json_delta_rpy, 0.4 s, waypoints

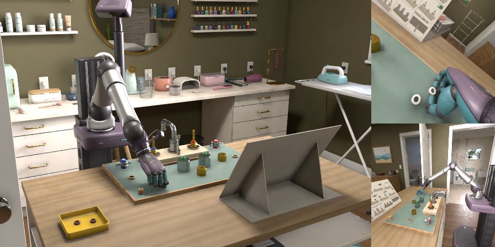R 728 28 13, -2 10 -99, 98 18 0, 11, tips 17 26 106, 18 61 108, 6 44 74, -10 41 66, -22 39 59. Base. Camera 2002 -533 674, -85 45 -28, 47 89 1

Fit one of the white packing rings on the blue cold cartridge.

{"arm": {"position": {"x": -0.5, "y": 0.1, "z": -0.7}, "grip": 0.10, "thumb": {"thumb_x": 0.0, "thumb_y": -1.0, "thumb_z": 0.2}, "index": {"index_x": 0.5, "index_y": -6.6, "index_z": 0.1}, "middle": {"middle_x": 0.0, "middle_y": 0.1, "middle_z": 0.3}, "ring": {"ring_x": 0.0, "ring_y": 0.0, "ring_z": 0.1}, "little": {"little_x": 0.1, "little_y": 0.0, "little_z": -0.1}}}
